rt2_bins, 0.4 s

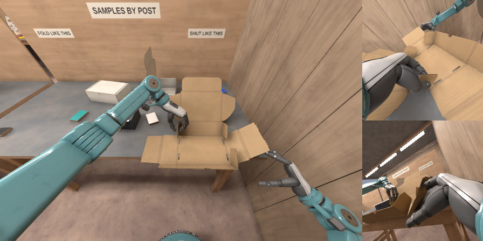R 382 -302 836, 33 93 -18, 86 -22 45, 96, tips 15 -12 123, 21 105 124, 4 106 125. L 557 13 850, -22 -3 -98, 7 100 -4, 14, tips 16 -32 125, 21 -61 126, 5 -61 125. Base. Head 0 45. Camera 188 0 1274, 71 0 -71, 0 -100 0

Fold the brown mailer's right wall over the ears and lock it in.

0 128 128 128 128 128 128 0 128 128 128 128 128 128 128 128 128 127 127 128 132 129 132 254 128 123 128 128 134 128 128 133 128 128 128 128 128 128
